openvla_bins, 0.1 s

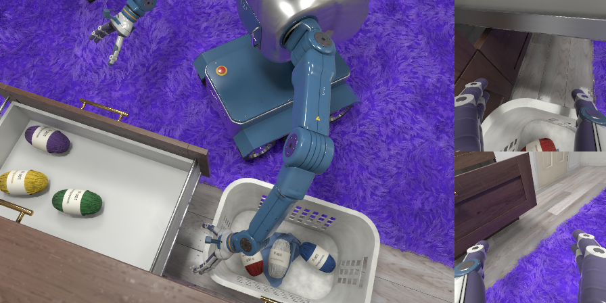R -446 -366 1244, -68 69 25, -55 -71 44, 126, tips 0 -75 146, 12 74 147, -12 74 147. L -80 318 1149, -66 28 70, 10 -88 46, 126, tips 0 75 146, 12 -74 146, -12 -74 147. Camera 1512, 0 -36 -93

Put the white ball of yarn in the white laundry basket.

128 128 128 128 128 128 255 128 128 128 128 128 128 128 128 128 126 128 128 128 128 128 255 128 128 128 128 128 128 128 128 128
